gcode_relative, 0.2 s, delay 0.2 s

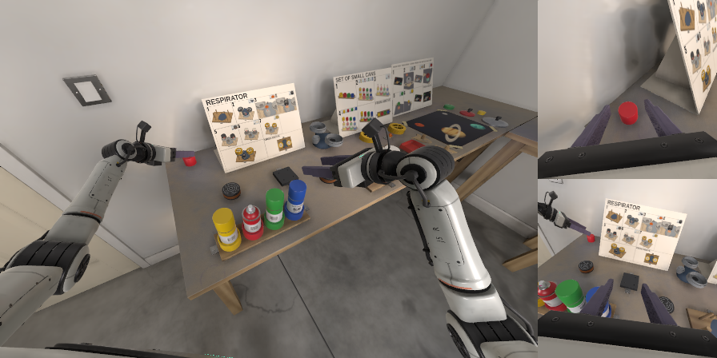R 565 -89 188, 63 52 -57, 64 -77 0, 64. L 728 434 78, 80 -14 -58, -17 -99 1, 78. Base. Head 6 45. Camera 151 8 532, 71 7 -71, 10 -99 0

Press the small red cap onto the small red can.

T2 G91 G1 X-0.1 Y-0.3 Z-0.1
